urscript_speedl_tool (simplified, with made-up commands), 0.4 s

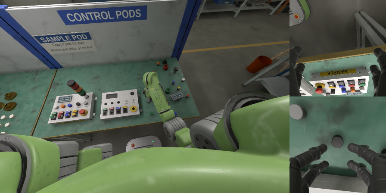R 36 714 364, 0 100 0, 30 0 -95, 37, tips 18 -26 146, 18 26 146, -18 27 146, -18 -26 146. L -586 643 -47, 3 95 32, -99 0 10, 126, tips 18 74 147, 18 -74 147, -18 -74 147, -18 74 147. Base. Head -10 62. Camera 767, 0 88 47, 100 0 0

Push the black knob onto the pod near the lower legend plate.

right: speedl(in_tool([0.002, 0.002, 0.070, 0.00, 0.00, 0.00]), a=5)
right: rq_move(181)
right: set_thumb([0.000, 0.000, 0.000])
right: set_index([0.000, 0.000, 0.000])
right: set_middle([0.000, 0.000, 0.000])
right: set_ring([0.000, 0.000, 0.000])
left: speedl(in_tool([0.001, 0.000, 0.000, 0.00, 0.00, 0.00]), a=5)
left: rq_move(0)
left: set_thumb([0.000, 0.000, 0.000])
left: set_index([0.000, 0.000, 0.000])
left: set_middle([0.000, 0.000, 0.000])
left: set_ring([0.000, 0.000, 0.000])
set_base([0.000, 0.000, 0.000])
set_head([0.00, 0.00])
